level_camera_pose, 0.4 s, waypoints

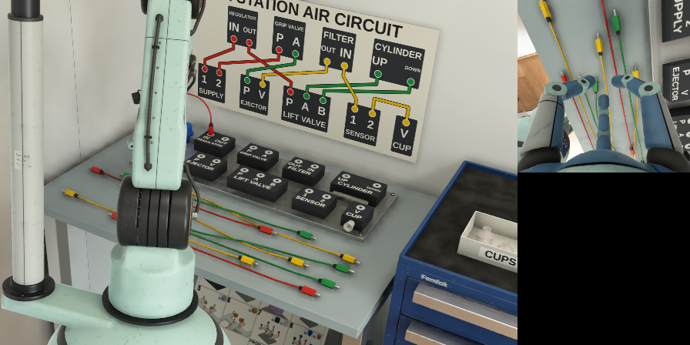R -201 830 1506, -22 97 11, 94 18 30, 29, tips 0 -23 147, 19 11 147, -20 11 147. Base. Camera 934, 3 49 87, 100 -6 0
R450707626478597511594518530029t500500500i500500500m500500500 B500500500

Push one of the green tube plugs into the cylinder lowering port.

R457711616447583516584554495029m499501500
